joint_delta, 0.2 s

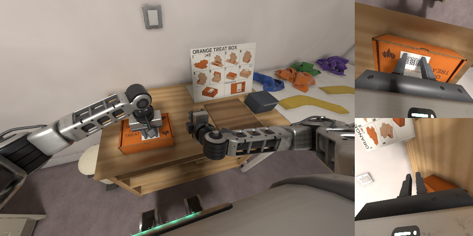R joints 37 51 -81 134 -21 -84 -2, 421 -164 135, 91 -4 -42, -42 2 -91, 12. L joints 61 17 -76 96 62 -97 71, 405 19 83, 1 0 -100, 4 100 0, 35. Torso joints 398. Base. Head -15 50. Camera 114 -20 517, 62 -17 -77, -26 -97 0

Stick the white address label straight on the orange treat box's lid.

R500500500500501500500500 L502500503500505497499500 B500500500
